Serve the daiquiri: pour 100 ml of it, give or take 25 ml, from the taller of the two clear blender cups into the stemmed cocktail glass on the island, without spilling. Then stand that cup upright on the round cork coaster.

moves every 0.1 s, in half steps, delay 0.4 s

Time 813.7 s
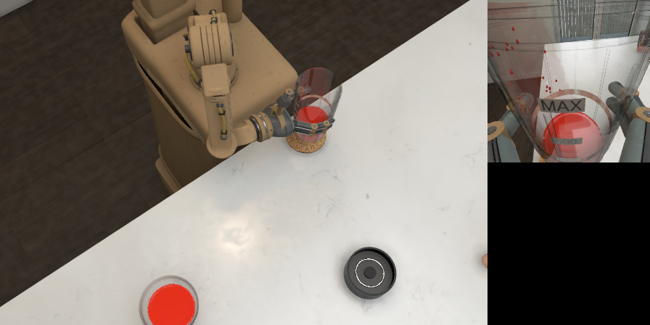C565 R535738395586515548549500413080t500454622i510549623m490548623e483680388

hold
hold
hold
R499500497
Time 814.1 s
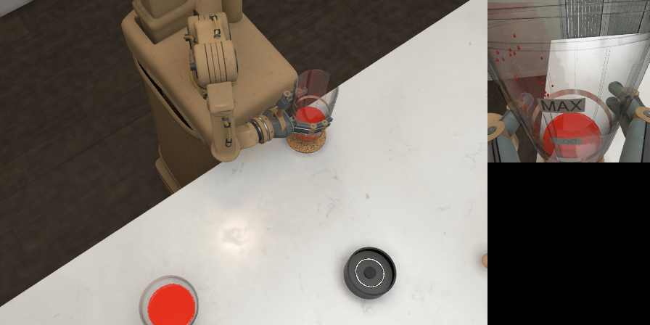C565 R535744398585515550550500414080t500454622i510549623m490548623e484684385

hold
R497498497
hold
hold
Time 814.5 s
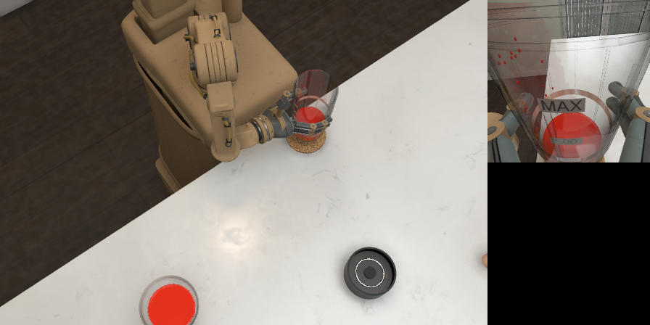C565 R535744397585516550550500414080t500454622i510549623m490548623e484684384

hold
hold
hold
hold
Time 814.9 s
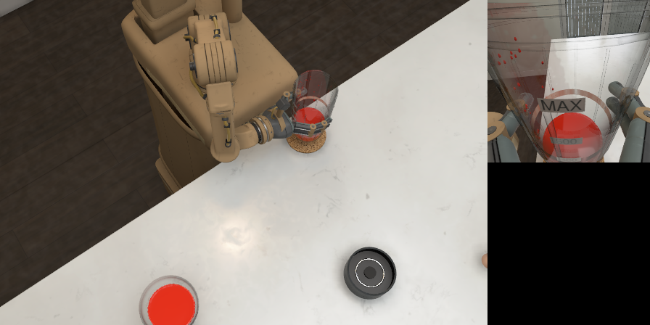C565 R534744397585516550550500414080t500454622i510549623m490548623e483684384

hold
hold
hold
hold
